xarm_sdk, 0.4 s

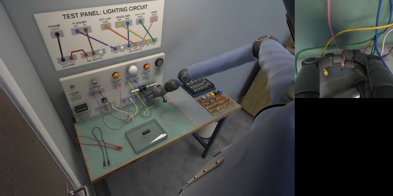R 828 -361 47, 60 26 -76, 2 94 34, 0, tips 0 -12 159, 15 4 161, -15 11 160. Base. Camera 110 247 912, 57 -47 -68, -62 -79 3
arm.set_servo_cartesian([827.6, -361.4, 47.2, 156.0, 34.1, 164.7])
arm.set_gripper_position(0)
arm.move_thumb(0.0, -11.6, 158.9)
arm.move_index(15.2, 3.6, 161.2)
arm.move_middle(-15.2, 10.5, 160.4)
base.move(0.0, 0.0, 0.0)

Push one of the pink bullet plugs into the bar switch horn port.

arm.set_servo_cartesian([829.3, -362.2, 48.1, 155.7, 34.2, 164.5])
arm.move_thumb(0.0, 1.9, 150.5)
arm.move_index(15.2, -7.8, 153.8)
arm.move_middle(-15.2, -1.0, 153.9)
